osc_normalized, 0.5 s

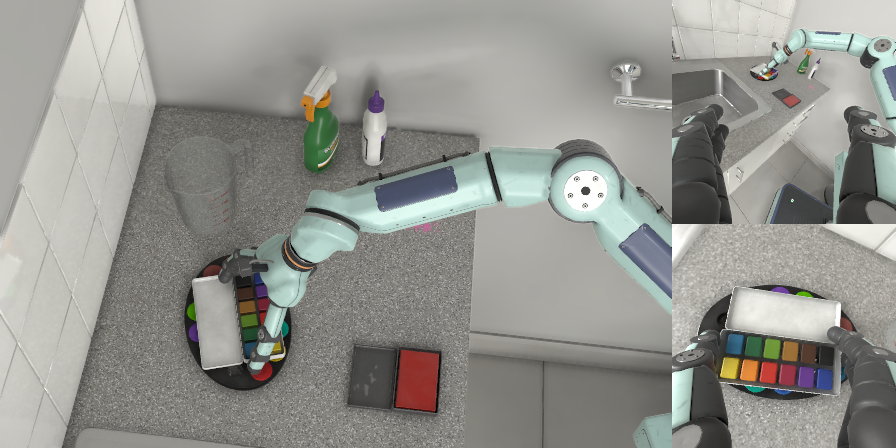R 787 -531 947, 52 -1 -86, 6 -100 5, 150, tips 0 -95 175, 15 68 181, -15 87 177. L 498 64 1181, 25 -90 -35, -85 -38 37, 152, tips 0 92 177, 15 -91 178, -15 -91 178. Camera 797 239 2419, -11 -52 -85, -98 19 1

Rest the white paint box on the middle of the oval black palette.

[0.000, 0.000, 0.000, 0.000, 0.000, 0.000, -1.00, 0.000, -0.113, -0.044, 0.000, 0.016, -0.003, 0.000, 0.158, -0.030, 0.000, 0.000, 0.000, 0.000, 0.000, 0.000, -1.00, 0.000, 0.000, 0.000, 0.000, 0.000, 0.000, 0.000, 0.000, 0.000]
